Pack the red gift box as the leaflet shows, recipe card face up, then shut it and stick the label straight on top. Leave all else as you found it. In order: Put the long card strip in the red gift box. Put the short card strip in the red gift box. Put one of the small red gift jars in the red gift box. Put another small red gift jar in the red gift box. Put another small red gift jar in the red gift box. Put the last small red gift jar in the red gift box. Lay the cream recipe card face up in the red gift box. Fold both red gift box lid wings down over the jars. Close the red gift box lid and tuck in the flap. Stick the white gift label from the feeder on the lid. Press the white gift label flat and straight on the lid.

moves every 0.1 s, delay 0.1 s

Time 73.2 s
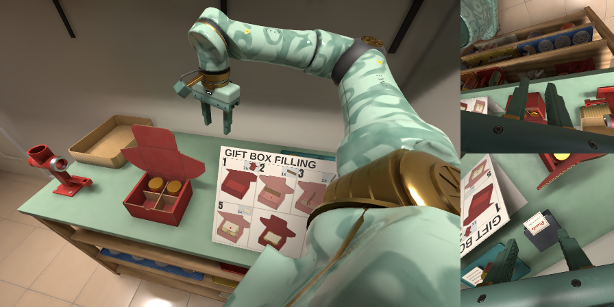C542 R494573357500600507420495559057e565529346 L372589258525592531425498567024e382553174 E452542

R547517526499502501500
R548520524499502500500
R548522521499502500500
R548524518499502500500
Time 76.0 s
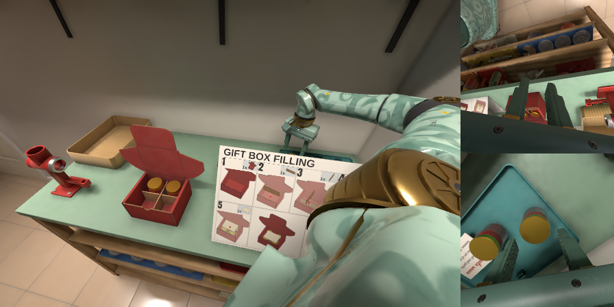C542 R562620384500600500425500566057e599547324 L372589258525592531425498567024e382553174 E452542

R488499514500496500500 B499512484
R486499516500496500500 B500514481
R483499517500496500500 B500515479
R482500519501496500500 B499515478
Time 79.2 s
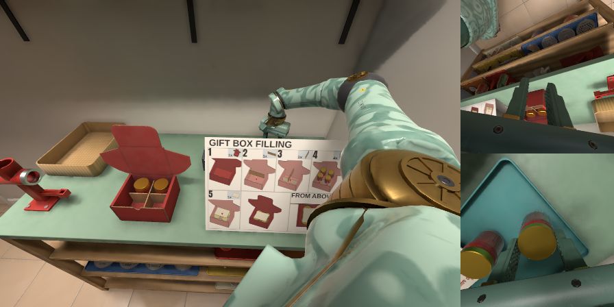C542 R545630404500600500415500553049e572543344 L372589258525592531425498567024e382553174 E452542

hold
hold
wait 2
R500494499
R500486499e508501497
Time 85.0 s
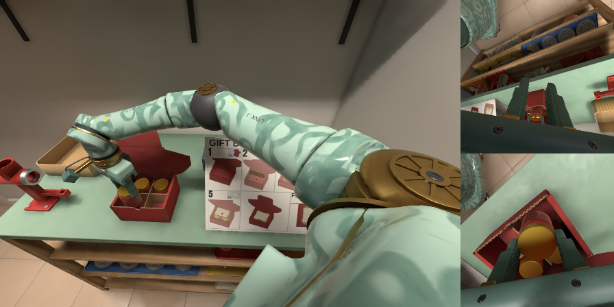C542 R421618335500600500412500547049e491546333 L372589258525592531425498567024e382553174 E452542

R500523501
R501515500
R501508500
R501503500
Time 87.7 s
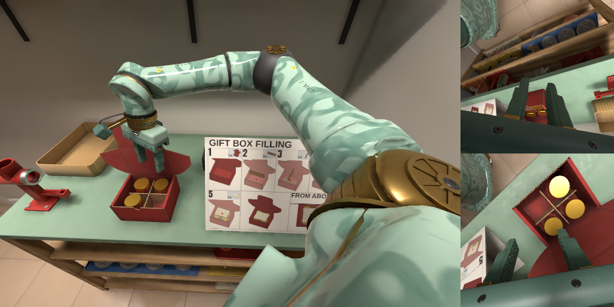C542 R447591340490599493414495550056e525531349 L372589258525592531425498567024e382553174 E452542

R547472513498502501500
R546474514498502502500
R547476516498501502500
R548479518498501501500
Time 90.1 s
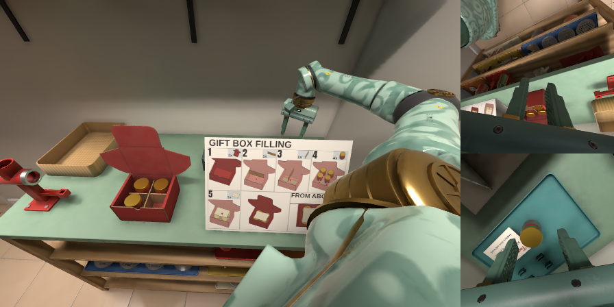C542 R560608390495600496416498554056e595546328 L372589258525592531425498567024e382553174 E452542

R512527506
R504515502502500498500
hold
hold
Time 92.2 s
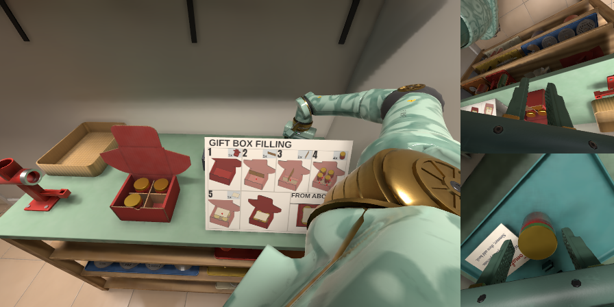C542 R567630394501600500415501553068e591545332 L372589258525592531425498567024e382553174 E452542

hold
R500500499500500500460
R500500499500500500460
R500499500500500500460
R501499500500500500490
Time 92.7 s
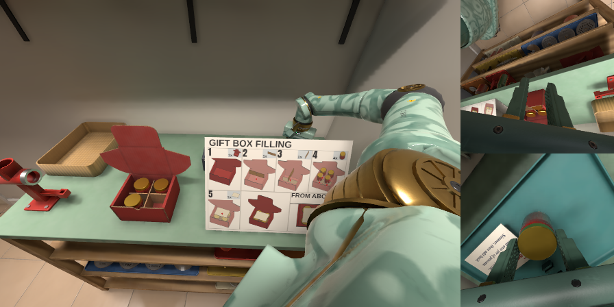C542 R567631393500600500415500553050e591545332 L372589258525592531425498567024e382553174 E452542

R501499500500500500490
R500499500500500500490
hold
hold
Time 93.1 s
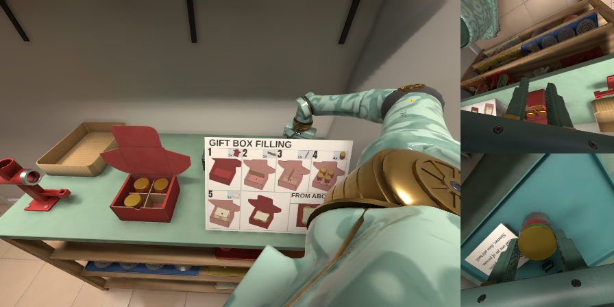C542 R567631394500600500415500553049e591545332 L372589258525592531425498567024e382553174 E452542

hold
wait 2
R500494499
R501486499
R501472499
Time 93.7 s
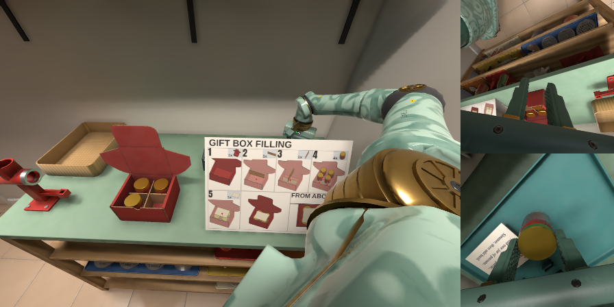C542 R567629393500600500415501553049e591545332 L372589258525592531425498567024e382553174 E452542

R498460500500500501500
R487456500501500503500
R473459500501499505500
R459466500501499505500
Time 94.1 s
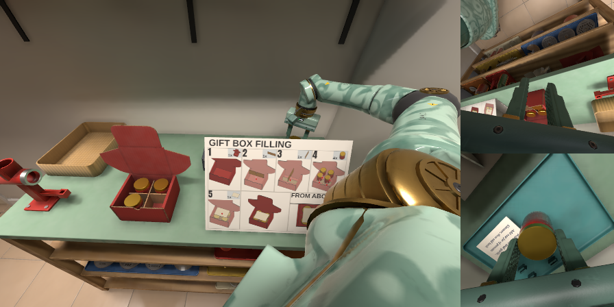C542 R564614394497600501415497553049e595545328 L372589258525592531425498567024e382553174 E452542

R451473500501499505500
R447478499502499504500
R447481497501499504500
R446481496501500504500
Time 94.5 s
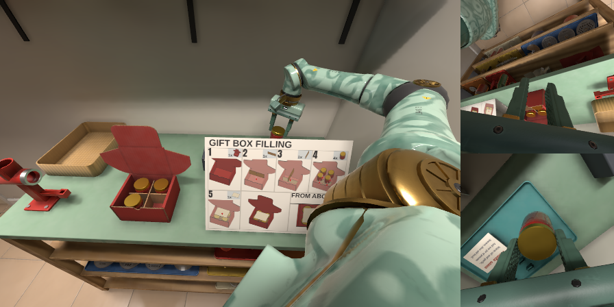C542 R544603394491600503415491552049e591543332 L372589258525592531425498567024e382553174 E452542

R447481495501500504500
R447480493501499503500
R448480490501499503500
R449479487500499503500
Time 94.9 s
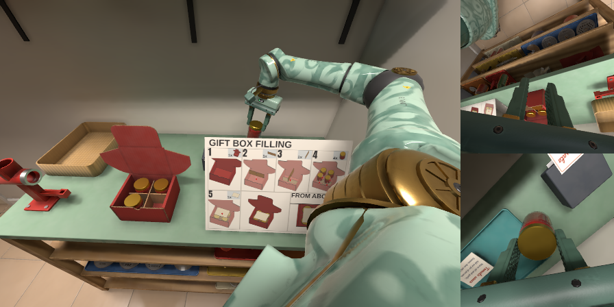C542 R521595392487599504415487551049e582539338 L372589258525592531425498567024e382553174 E452542

R451477485500499503500
R453475482501498503500
R455474479e479487509
R458474474500499502500e479486507
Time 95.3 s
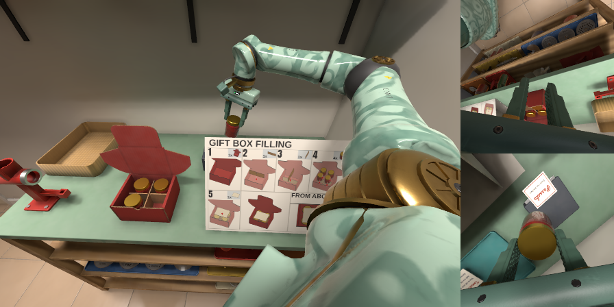C542 R501586385484599505415483549049e573536343 L372589258525592531425498567024e382553174 E452542

R460473471500499502500e479486505
R462475468500498502500e479486505
R463476465e477487505
R464479462499498500500
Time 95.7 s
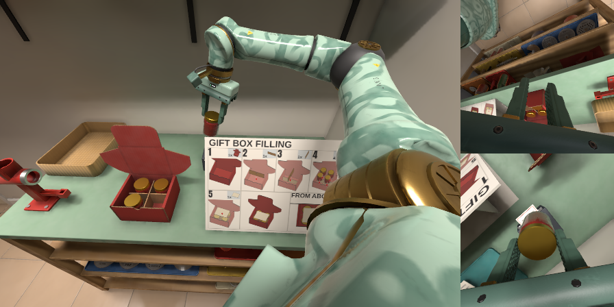C542 R484576373482598505414482548049e564530346 L372589258525592531425498567024e382553174 E452542

R465483460
R464490460498498499500
R462497460498499498500
R461506462498499497500
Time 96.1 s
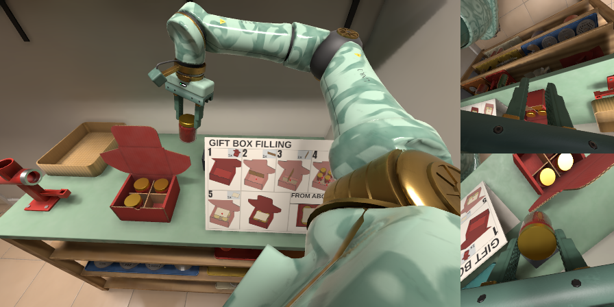C542 R469570357483599503413484547049e552525348 L372589258525592531425498567024e382553174 E452542

R461512465498499497500
R461520468498499496500
R463527472498499495500
R466534476498500495500
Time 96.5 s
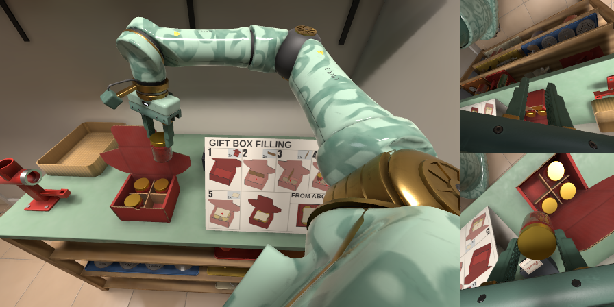C542 R452577343490599500412491546049e533524348 L372589258525592531425498567024e382553174 E452542

R469539479499500495500
R475544484500500495500
R482547489501501496500
R490541495501501497500
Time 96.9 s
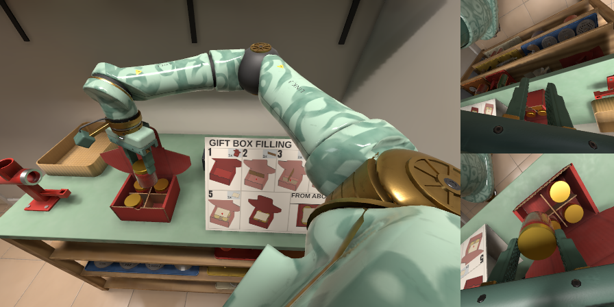C542 R440594335498600499411499546049e515530346 L372589258525592531425498567024e382553174 E452542

R497531499
R500516500
R501505500
hold
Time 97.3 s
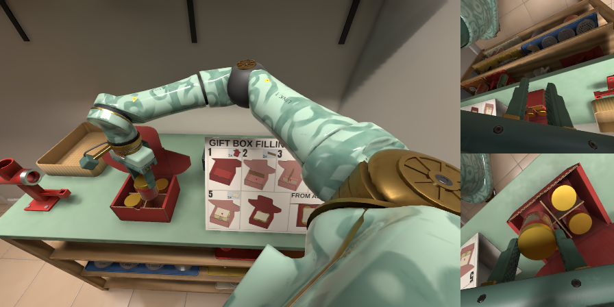C542 R438605334500600500412500547049e509537344 L372589258525592531425498567024e382553174 E452542

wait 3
R501499500
R501499501
hold
hold
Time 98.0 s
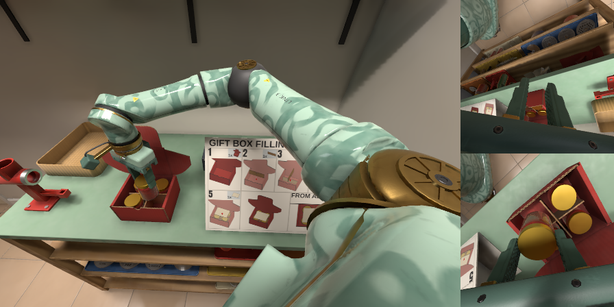C542 R438605334500600500412500547049e509538344 L372589258525592531425498567024e382553174 E452542

hold
R501506498
R501514497500499500500
R501524498
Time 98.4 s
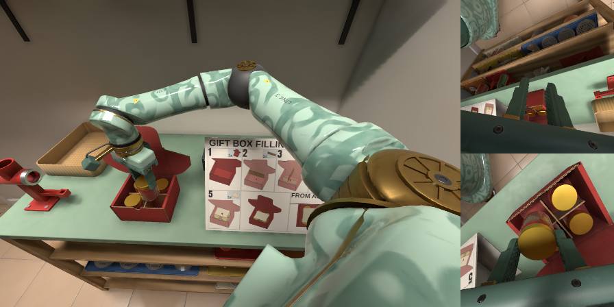C542 R439607334500600500411500547049e509538344 L372589258525592531425498567024e382553174 E452542

R501530499
R501535499
R501535500
R501532500
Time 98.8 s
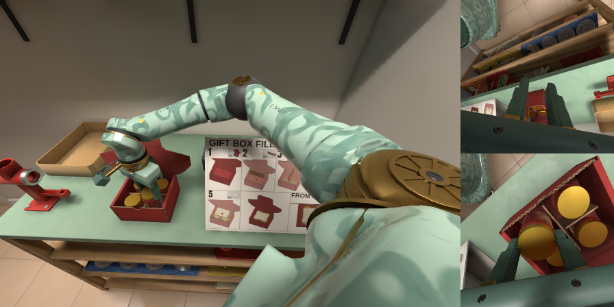C542 R439620334500600500411500546049e508545344 L372589258525592531425498567024e382553174 E452542

R501526500
R500517500
R500509500
hold
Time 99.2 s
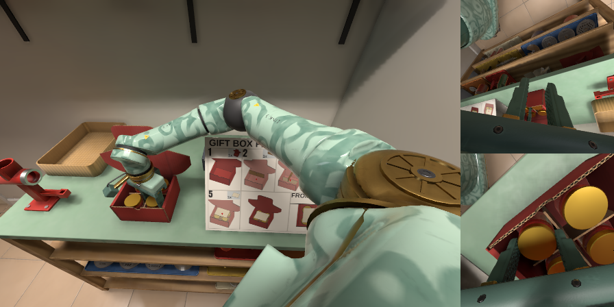C542 R439630334500600500411500546049e507552342 L372589258525592531425498567024e382553174 E452542

hold
R501500500
hold
R500501500500500500510
R500501500500500500507
hold
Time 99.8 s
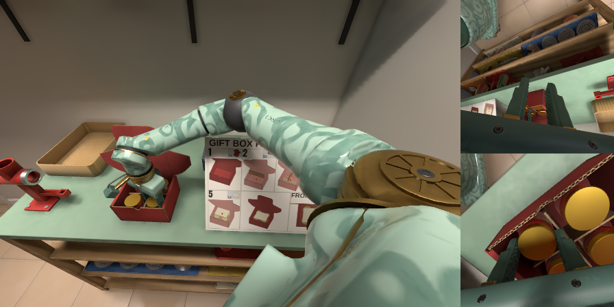C542 R439631334500600500411500546054e507552342 L372589258525592531425498567024e382553174 E452542

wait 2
R501500500
R501499500
R501495500
R501487500
R501471500500502501500
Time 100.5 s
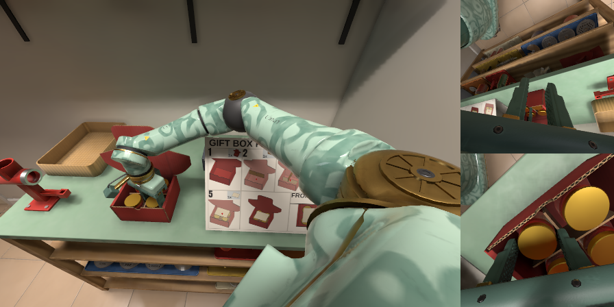C542 R439630334500600500411500546056e507552342 L372589258525592531425498567024e382553174 E452542

R502457501499503503500
R508449503498505506500
R515448506497507507500
R521450510497508507500
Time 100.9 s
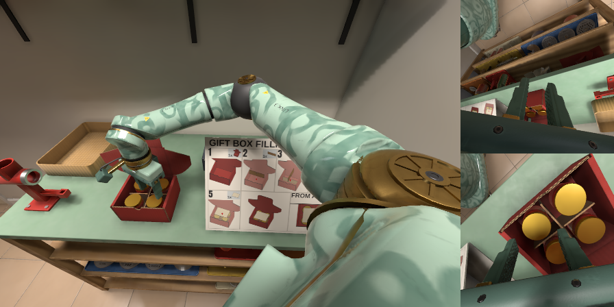C542 R440615335495600499413496550056e513544346 L372589258525592531425498567024e382553174 E452542

R525453512497508507500
R529455514497508506500
R532457516496508505500
R534460517496508505500
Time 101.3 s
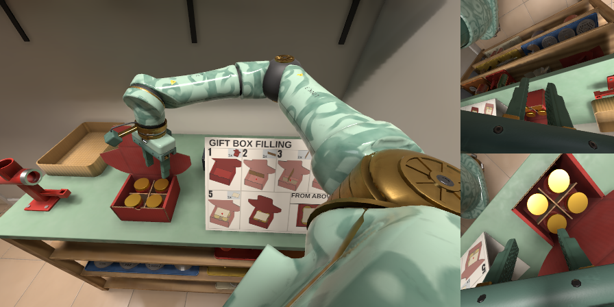C542 R450595339484599496420490560056e530536350 L372589258525592531425498567024e382553174 E452542

R536463519496507504500
R539467521497508504500
R540469523497508504500
R542475524496509503500
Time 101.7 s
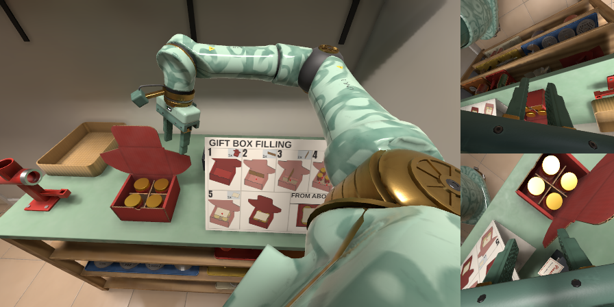C542 R465579347477597494428487569056e550532350 L372589258525592531425498567024e382553174 E452542

R544480527496509503500
R545489529497510503500
R545498531497510502500
R545508531497510501500
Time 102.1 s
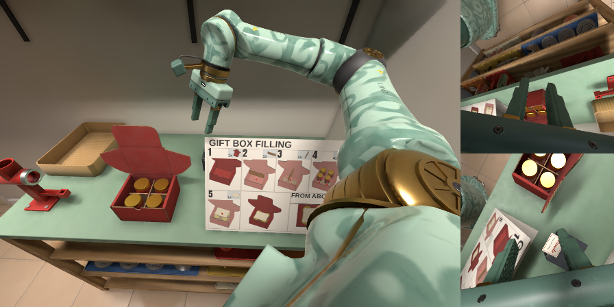C542 R482571358470595492439487578056e568533345 L372589258525592531425498567024e382553174 E452542

R544515531498511500500
R543521529498511499500
R542525527498510499500
R542528525499509498500
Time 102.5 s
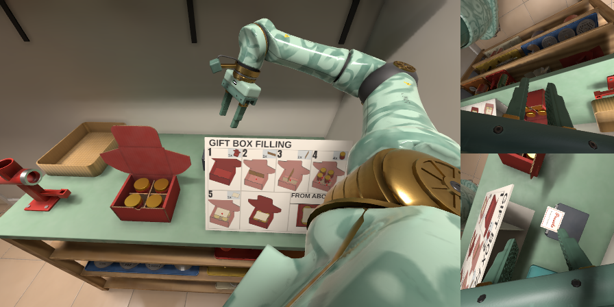C542 R500576370468594493452490587056e580538339 L372589258525592531425498567024e382553174 E452542

R543529523499509498500
R544529520499508497500
R544528518499508497500
R546527516500508496500
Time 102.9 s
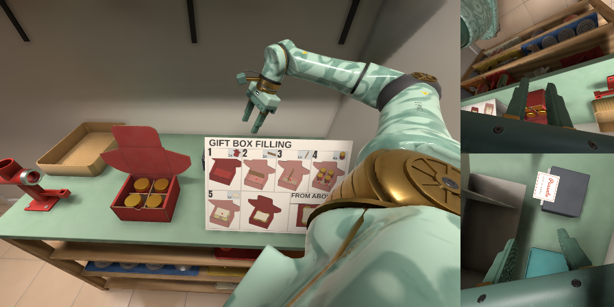C542 R518589380469595495463493592056e589541334 L372589258525592531425498567024e382553174 E452542

R547526514500508496500e514506487
R549525512499507496500e513507488 Le500502500
R550524510499507496500
R551521509500507495500
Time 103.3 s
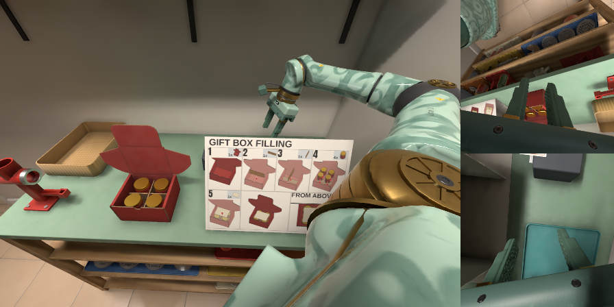C542 R538599385474596497473496596056e595542329 L372589258525592531425498567024e382553174 E452542

R552521507499507494500
R553520507499507494500
R553520506500507494500
R553520505500507493500
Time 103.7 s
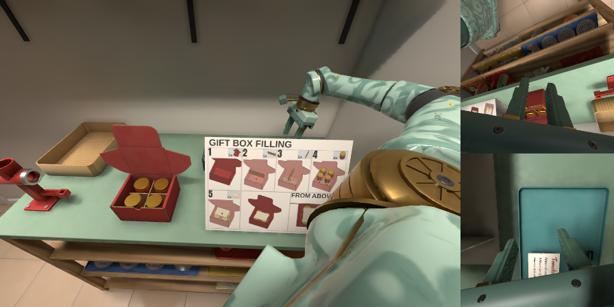C542 R560609389481598498482499598056e599543325 L372589258525592531425498567024e382553174 E452542

R553520504500508492500e504504495 Le500500501
R551522503500510491500
R546523502501511490500
R532522501501509491500
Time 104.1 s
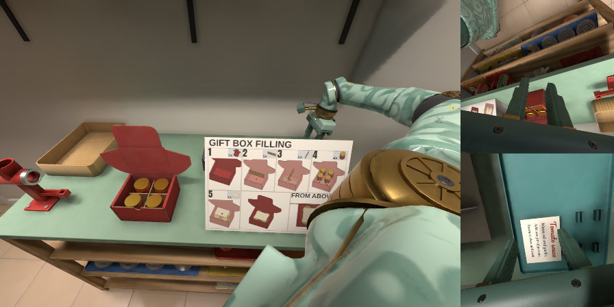C542 R581618391491600499494501600056e600545323 L372589258525592531425498567024e382553174 E452542

R515518501501506494500
R504510501
R501503500
hold
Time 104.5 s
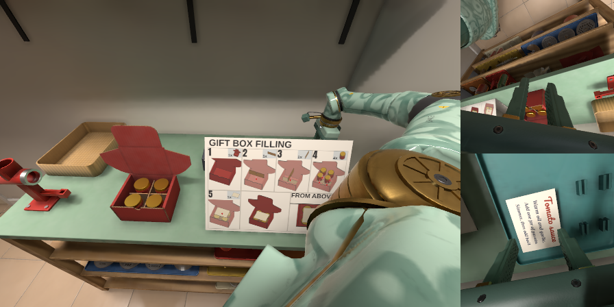C542 R590625391500600500504500600056e599545324 L372589258525592531425498567024e382553174 E452542

hold
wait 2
R499500500
hold
hold
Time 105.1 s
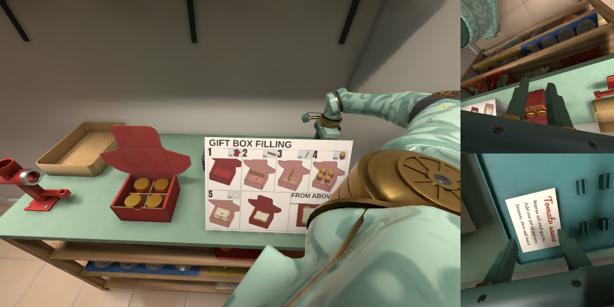C542 R590626391500600500504500600056e599545324 L372589258525592531425498567024e382553174 E452542

hold
R500499499500500500540
R500499499500500500540
R500500500500500500523
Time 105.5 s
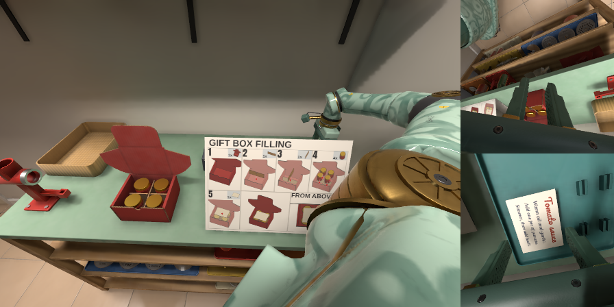C542 R590625391500600500504500600092e599545324 L372589258525592531425498567024e382553174 E452542

R500500500
R500503500
R500508499
R500516499
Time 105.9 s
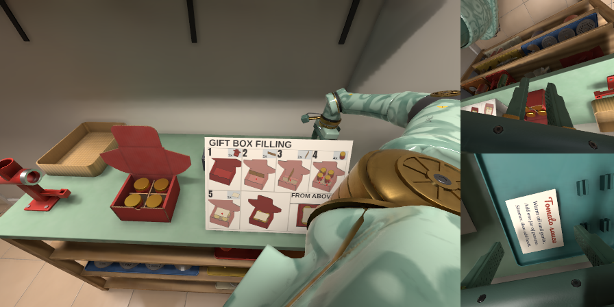C542 R590627391500600500504500600100e599545324 L372589258525592531425498567024e382553174 E452542

R500524499
R500526499
R500524499
R501519499
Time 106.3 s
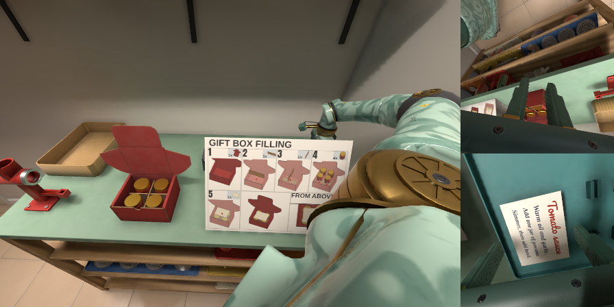C542 R590636391500600500504500600100e596545327 L372589258525592531425498567024e382553174 E452542

R501513500500500500500
R501507500
hold
hold
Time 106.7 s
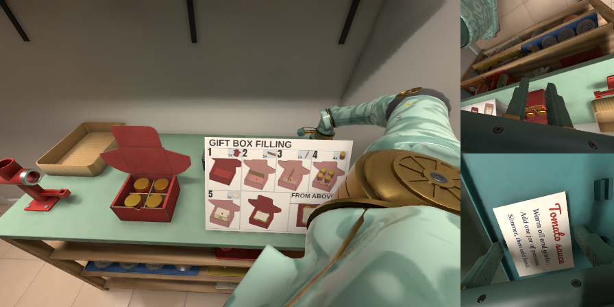C542 R590641391500600500504500600100e593546330 L372589258525592531425498567024e382553174 E452542

hold
R500500500500500500481
hold
hold
hold
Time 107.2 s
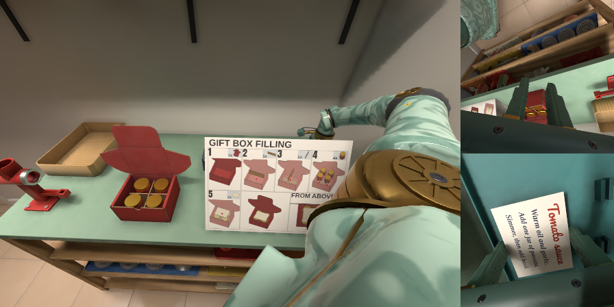C542 R590641391500600500504500600084e593546330 L372589258525592531425498567024e382553174 E452542

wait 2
R500494499
R499486499
R499471499499500500500
R497459498497500500500
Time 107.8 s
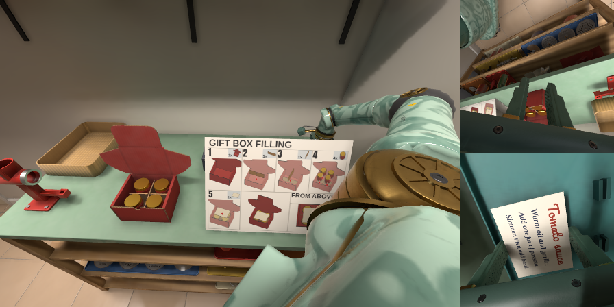C542 R590639390500600500504500600084e594546329 L372589258525592531425498567024e382553174 E452542

R491451495495501501500
R483449492494501502500
R475450490495501502500
R470452488496501502500
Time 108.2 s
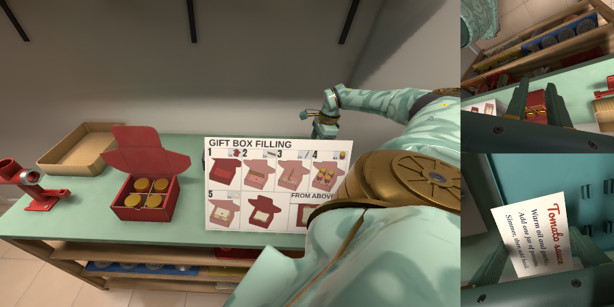C542 R586620389498600495505505600084e599543324 L372589258525592531425498567024e382553174 E452542

R466455486496501503500
R464457485497501503500
R462459484498501503500
R461461483498501503500
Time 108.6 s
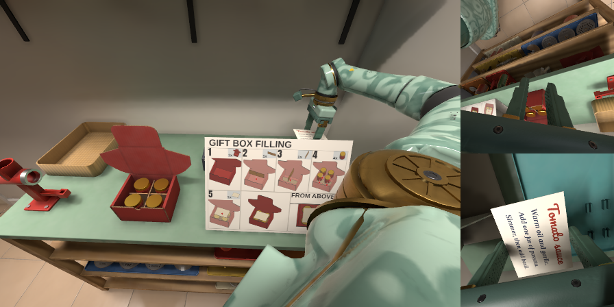C542 R573601384495599491506510599084e601540321 L372589258525592531425498567024e382553174 E452542

R459463481498501504500
R457465479499501504500
R456467478499501503500
R456469476499501503500e493503509
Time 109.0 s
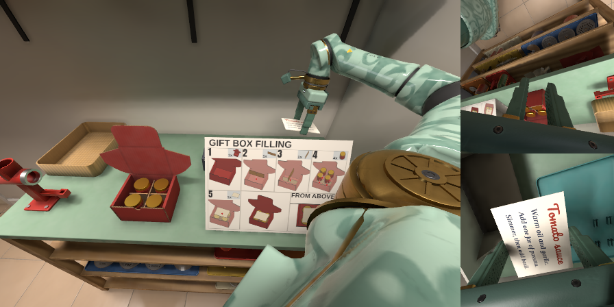C542 R556585376490599490507511599084e601539322 L372589258525592531425498567024e382553174 E452542

R455472474499501504500
R455475472
R455479469500500503500
R453482467500500503500
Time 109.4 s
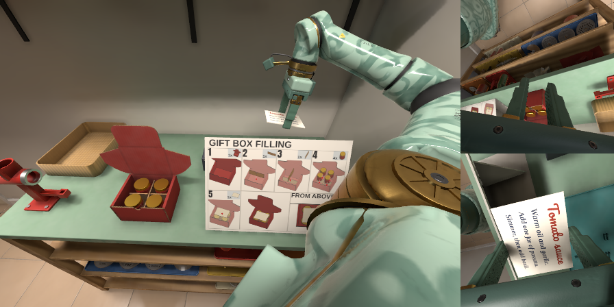C542 R538573366487599490509511599084e597539326 L372589258525592531425498567024e382553174 E452542

R454487465499500503500
R454492464499500503500
R454497463
R454501463500500502500
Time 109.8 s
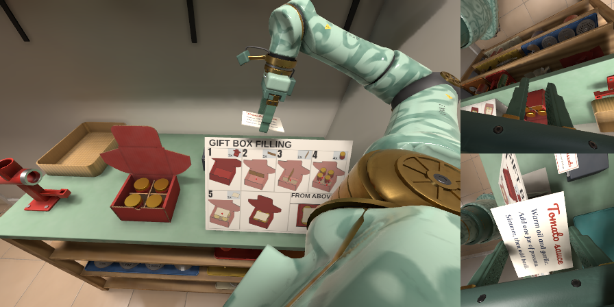C542 R519568353484598491509511599084e591539332 L372589258525592531425498567024e382553174 E452542

R453506464
R453510466
R453515469500499500500e461498522
R453519472
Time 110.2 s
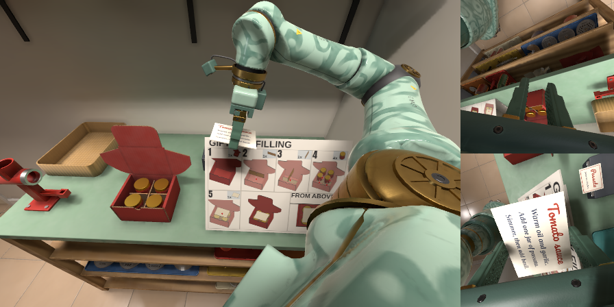C542 R500570339483598492509510599084e578538341 L372589258525592531425498567024e382553175 E452542

R452522477501499500500
R451526483501499499500
R451528489502499499500
R452529494502499498500
